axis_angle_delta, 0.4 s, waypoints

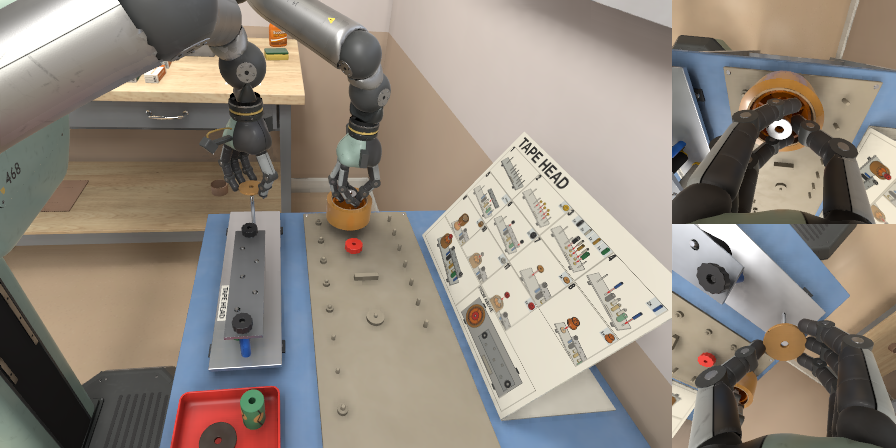R 421 152 124, 1 -1 -100, -70 71 -1, 44, tips 0 -30 144, 23 24 146, 0 31 146, -23 22 146. L 632 170 79, -5 -1 -100, 100 0 -5, 20, tips 0 16 145, 23 8 142, 0 -22 147, -23 7 143. Base. Camera 476 -539 583, 14 77 -63, 99 -12 7

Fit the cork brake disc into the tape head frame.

right position: -0.1 -0.1 -1.7; rotation: 0.99 -0.10 0.02 0.4; gripper: 2.9; thumb: 0.0 0.8 -0.2; index: 0.0 -0.3 -0.1; middle: 0.0 -0.8 -0.1; ring: 0.0 0.0 0.0
left position: 0.0 0.0 0.1; gripper: 0.5; thumb: 0.0 -1.3 -0.5; index: 0.0 -0.1 0.0; middle: 0.0 2.1 -0.9; ring: 0.0 -0.1 0.0
base: 0.0 0.0 0.0
